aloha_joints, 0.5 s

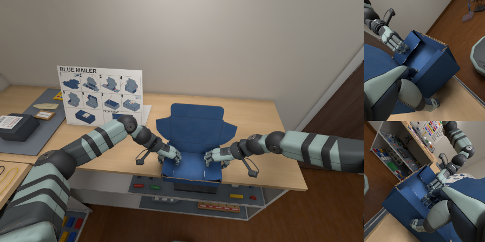R joints 96 39 51 97 15 -22 -113, 460 -94 874, 0 12 -99, 4 99 12, 45, tips 13 10 104, 18 68 105, 3 67 105, -10 68 102. L joints 60 36 110 83 64 -2 -139, 474 103 836, 0 4 -100, -6 100 4, 53, tips 13 -7 104, 18 -72 105, 3 -72 105, -11 -73 102. Torso joints 781. Base. Head 6 49. Camera 129 8 1512, 66 7 -75, 11 -99 0
[1.052, 0.630, 1.914, 1.445, 1.112, -0.037, -2.429, 0.65, 0.013, -0.007, 0.104, 0.018, -0.072, 0.105, 0.003, -0.072, 0.105, -0.011, -0.073, 0.102, 1.681, 0.680, 0.887, 1.685, 0.263, -0.387, -1.975, 0.56, 0.013, 0.010, 0.104, 0.018, 0.068, 0.105, 0.003, 0.067, 0.105, -0.010, 0.068, 0.102, 0.781, 0.000, 0.000, 0.000, 0.105, 0.847]

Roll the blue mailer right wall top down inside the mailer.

[1.050, 0.618, 1.900, 1.425, 1.115, -0.024, -2.431, 0.71, 0.013, -0.007, 0.104, 0.018, -0.073, 0.105, 0.002, -0.080, 0.107, -0.011, -0.071, 0.103, 1.702, 0.632, 0.873, 1.680, 0.311, -0.354, -1.949, 0.51, 0.013, 0.013, 0.104, 0.018, 0.067, 0.105, 0.002, 0.067, 0.105, -0.010, 0.068, 0.102, 0.780, 0.000, 0.000, 0.000, 0.105, 0.847]
